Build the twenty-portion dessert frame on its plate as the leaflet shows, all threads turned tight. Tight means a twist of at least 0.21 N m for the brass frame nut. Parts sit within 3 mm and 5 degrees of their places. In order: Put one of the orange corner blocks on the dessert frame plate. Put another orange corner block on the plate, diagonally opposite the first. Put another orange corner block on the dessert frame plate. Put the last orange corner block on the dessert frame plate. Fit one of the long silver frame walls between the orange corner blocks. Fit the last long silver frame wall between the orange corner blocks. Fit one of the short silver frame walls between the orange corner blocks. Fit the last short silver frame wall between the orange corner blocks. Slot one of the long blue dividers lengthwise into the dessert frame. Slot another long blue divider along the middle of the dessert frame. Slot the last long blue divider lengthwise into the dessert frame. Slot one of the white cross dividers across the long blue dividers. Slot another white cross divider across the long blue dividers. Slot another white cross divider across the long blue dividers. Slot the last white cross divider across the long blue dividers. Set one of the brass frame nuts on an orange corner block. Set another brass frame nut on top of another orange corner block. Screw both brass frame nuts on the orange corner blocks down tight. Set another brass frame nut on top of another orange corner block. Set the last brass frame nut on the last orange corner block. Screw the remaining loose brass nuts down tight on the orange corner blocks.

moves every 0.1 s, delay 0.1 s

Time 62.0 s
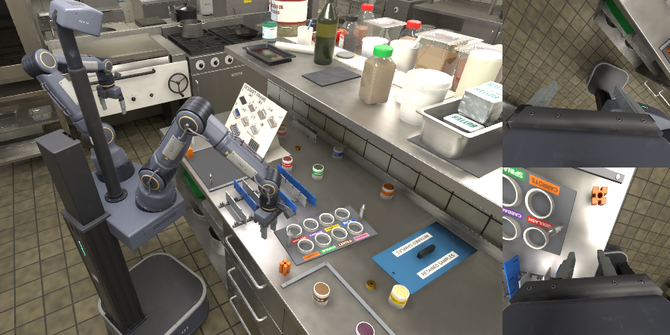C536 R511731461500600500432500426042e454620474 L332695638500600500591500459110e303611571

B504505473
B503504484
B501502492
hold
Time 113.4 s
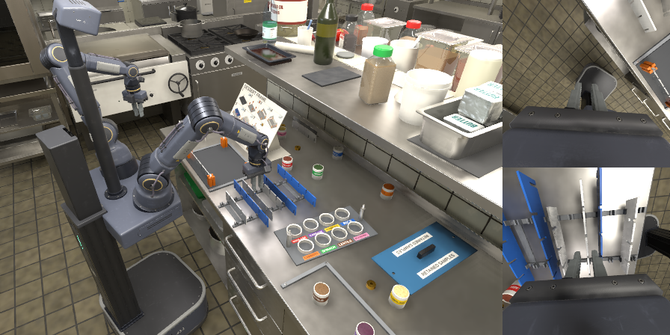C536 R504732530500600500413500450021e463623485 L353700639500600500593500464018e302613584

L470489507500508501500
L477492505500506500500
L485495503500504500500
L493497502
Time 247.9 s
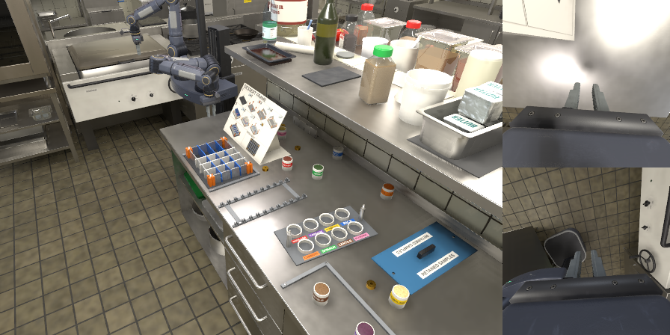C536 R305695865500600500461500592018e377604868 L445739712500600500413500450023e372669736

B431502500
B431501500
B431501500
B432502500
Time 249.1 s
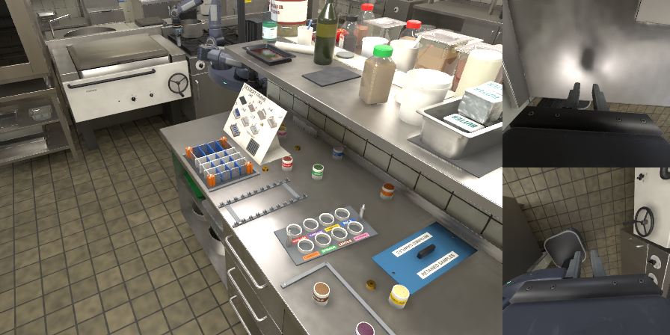C536 R364695912500600500461500592018e435604914 L504739759500600500413500450023e430669782

B487500500
B494500500
hold
hold
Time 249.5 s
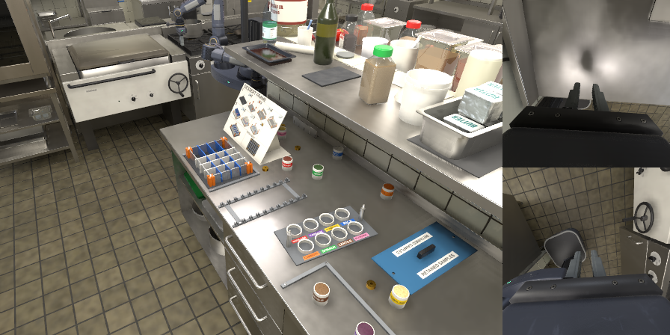C536 R367695914500600500461500592018e438604917 L507739761500600500413500450023e433669785

hold
hold
L506500494
L513500485
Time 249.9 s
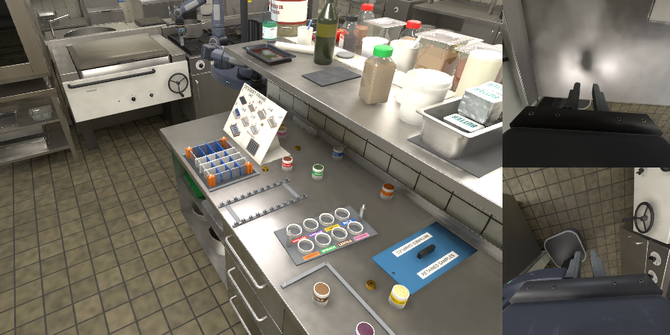C536 R367695914500600500461500592018e438604917 L507739760500600500413500450023e434669783

L521500474500500499500e519504475
L526500466e524506470
L530500461501500499500e528505468
L531500460e530507469
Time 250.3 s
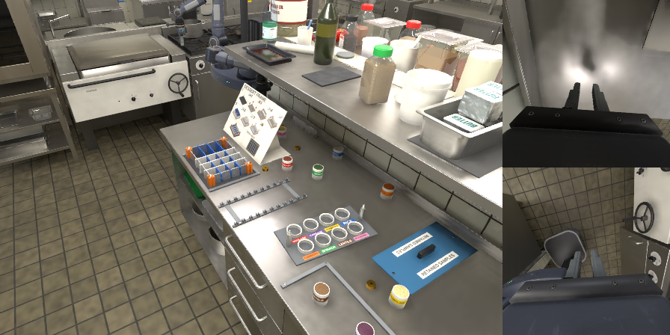C536 R367695914500600500461500592018e438604917 L518740745502600501413502450023e444671771

L533500459500500498500e532508471
L533499461501500497500e533507474
L535498462502500496500e533510476
L539497464502500495500e535513477
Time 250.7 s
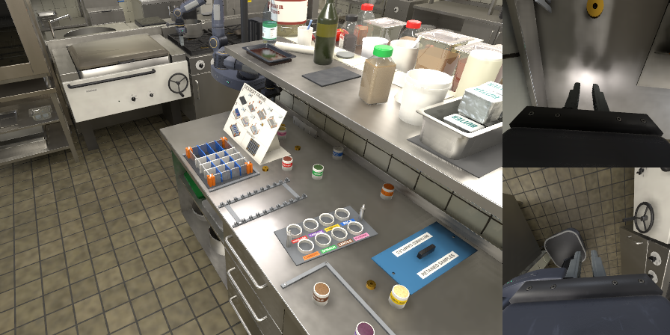C536 R367695914500600500461500592018e438604917 L532739728506600504413507450023e459674759

L541497468503500493500e535513480
L543495470504500491500e536514482
L542495471504500491500e537515484
L539495473503500492500e537511487
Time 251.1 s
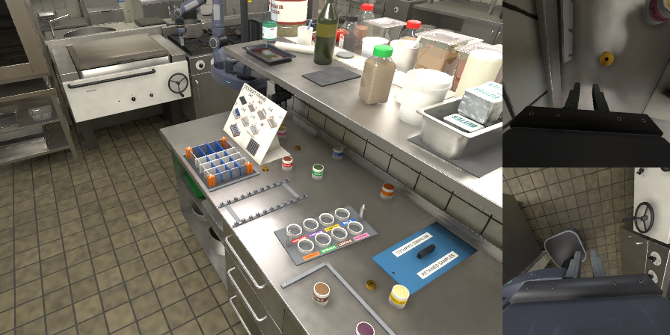C536 R367695914500600500461500592018e438603917 L550738714517598511415520451023e475681750

L538495474503500492500e540510488
L536496475503500493500e539509492
L530497478502501495500e539507493
L526497481502500496500
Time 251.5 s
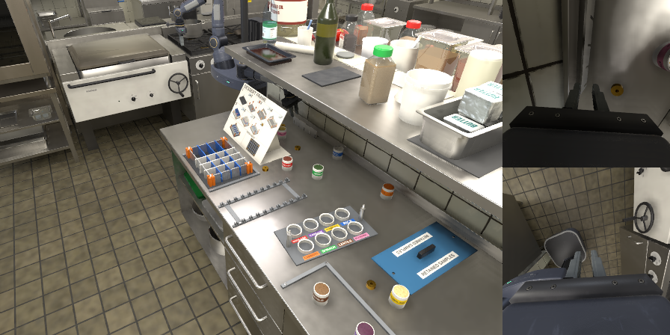C536 R367695914500600500461500592018e438603917 L566737702526595516417531453023e493684746

L519496486501500497500
L512497491500500498500
L506498496
hold
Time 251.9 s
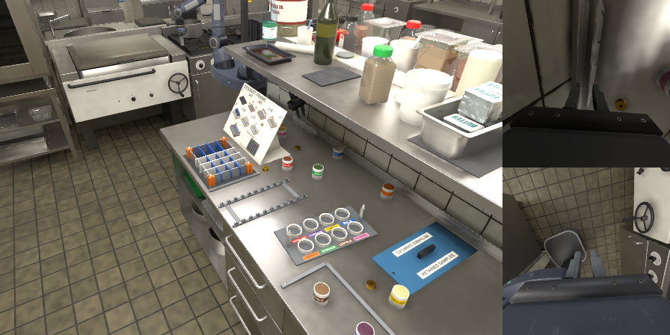C536 R367695914500600500461500592018e438603917 L572736698529594518419534453023e503685746

hold
hold
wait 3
L500499502
L500498503
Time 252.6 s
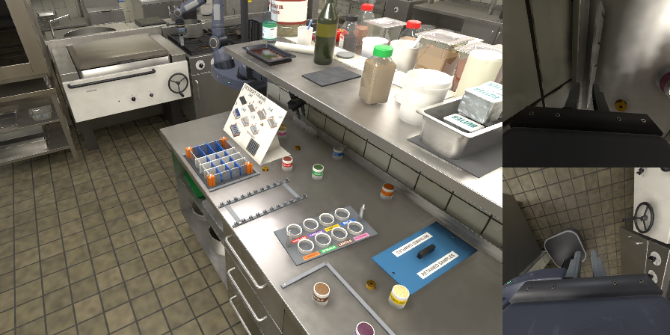C536 R367695914500600500461500592018e438603917 L572736698529594517419534453023e502685746

hold
hold
hold
L503506503500501500500
L506514504
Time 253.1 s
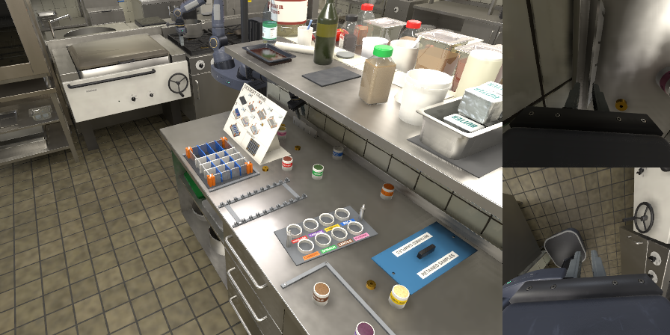C536 R367695914500600500461500592018e438603917 L572736698529594517418534453023e502685746

L505520503
L502522501
L500518501e499514501
L499512501
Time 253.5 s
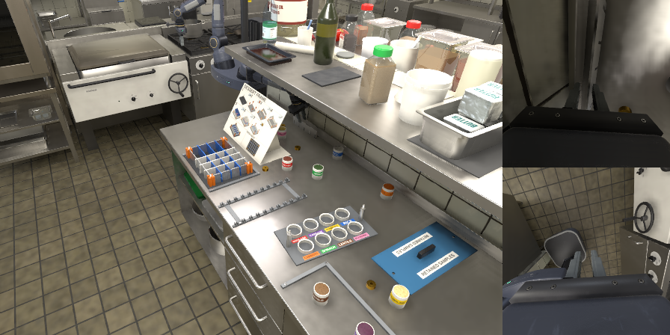C536 R367695914500600500461500592018e438603917 L573745699529594517418534454023e503690746

L499506501
L498502500500500500495
L497499499
L496499499
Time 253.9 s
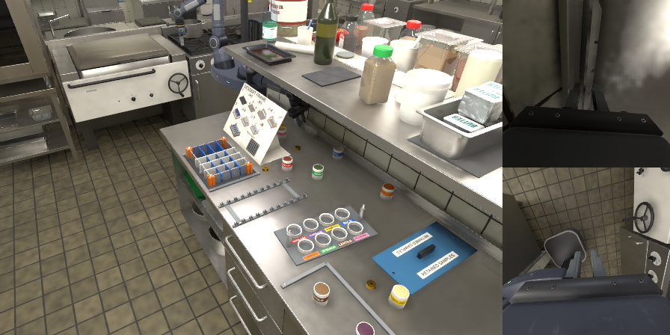C536 R367695914500600500461500592018e438603917 L573748698530594517418534454023e503692746

L496499499
L496499499
hold
hold
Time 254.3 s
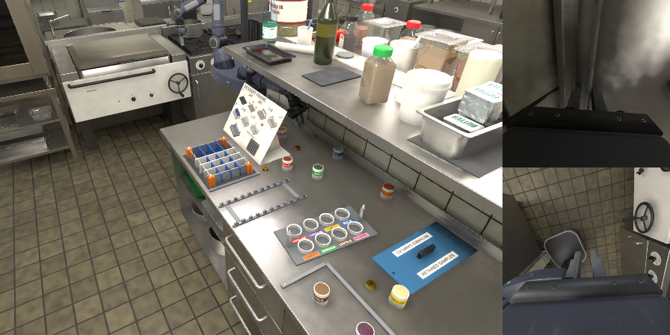C536 R367695914500600500461500592018e438603917 L571748697530594517418534454018e502692746

L500499501499500500482
hold
hold
L500498502
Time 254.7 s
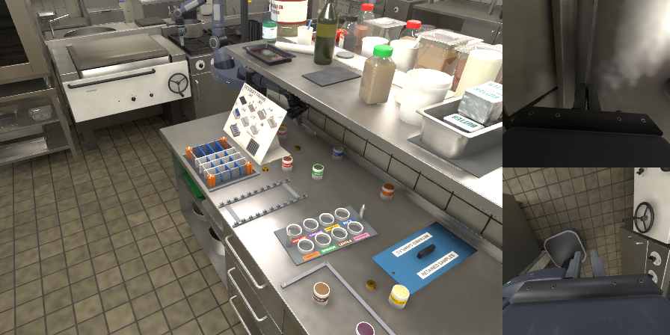C536 R367695914500600500461500592018e438603917 L571748697530594517418534454003e502692746

hold
hold
hold
L500490501
L498481503
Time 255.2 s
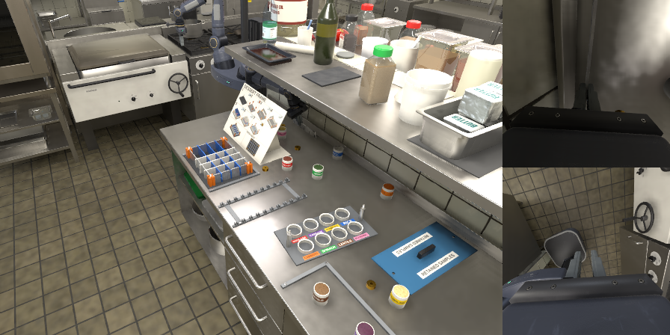C536 R367695914500600500461500592018e438603917 L571747697530594517418534454003e501691746

L489476510499500502500
L480477518498499504500
L469484526497499506500e457486506
L461493532496500508500e451488509
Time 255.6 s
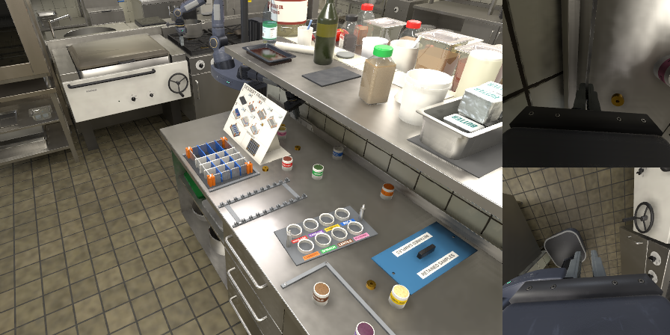C536 R367695914500600500461500592018e438604917 L562738704524596513417528452003e489684747

L459498534496500508500e454487511
L459498535495500509500e457483514
L459499536495500509500e460484516
L459498537496501509500e463483518
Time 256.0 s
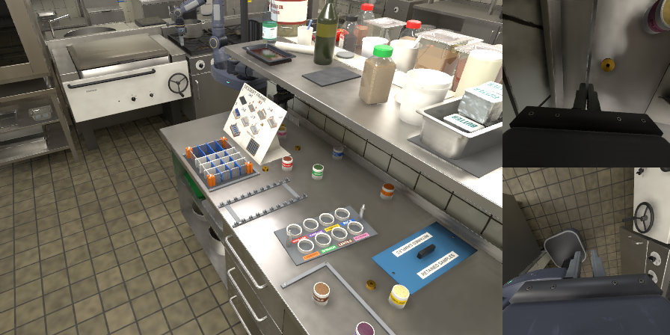C536 R367695914500600500461500592018e438604916 L545738718512599506414513451003e469677753

L460498537497504508500e465482520
L461497536497508507500e467483522
L462495536498514505500e467484525
L462495537499521504500e466486528
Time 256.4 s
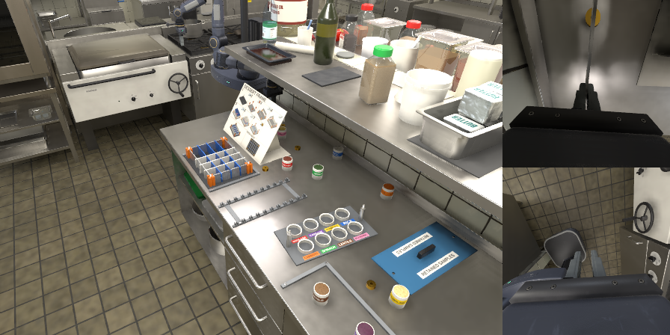C536 R367695914500600500461500592018e438604916 L527736734502600500408502462003e454669763

L467494533501526502500
L471494529501529500500
L476494522500530500500e479488526
L480494518500530500500e483490523
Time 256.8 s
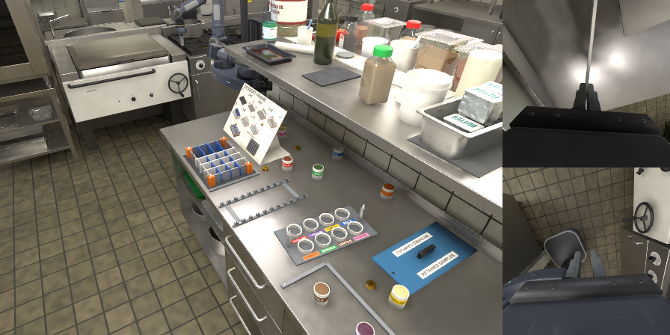C536 R367695914500600500461500592018e438604916 L514734747500600499400500503003e442663775

L482494515501530500500e485490522
L484494513501529500500e488489521
L485494512500530500500e490489521
L486493511500530500500e491489520
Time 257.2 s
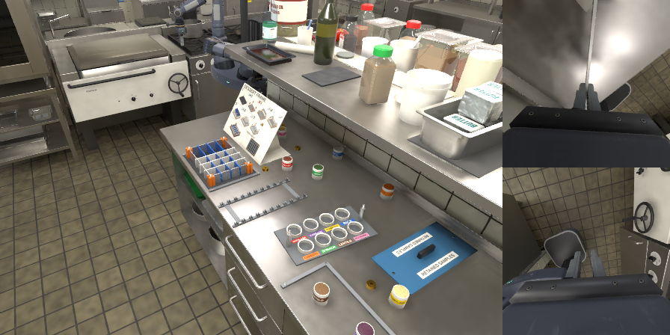C536 R367695914500600500461500592018e438604916 L506732753500600500412500547003e437658785

L487494510500529500500e492489519
L488495509500527500500e494489518
L491495507500523500500e496490516
L493495505500519500500e497492513
